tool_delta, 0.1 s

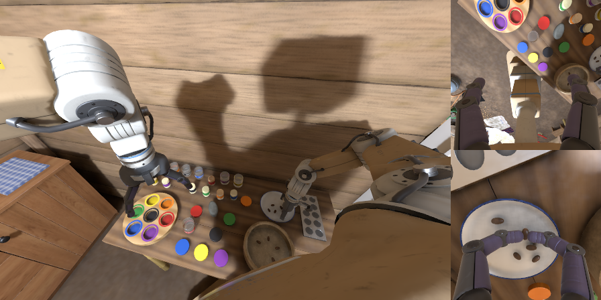R 285 726 340, 0 100 1, -56 0 -83, 5, tips 0 -12 129, 0 10 129. L -165 353 205, 0 100 0, 85 0 53, 126, tips 0 75 146, 0 -74 147. Base. Head -32 42. Camera 743, 0 67 74, 100 0 0

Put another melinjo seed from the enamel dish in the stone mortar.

R499500489500500500495t500504497i500493497 L500500500 B500500500
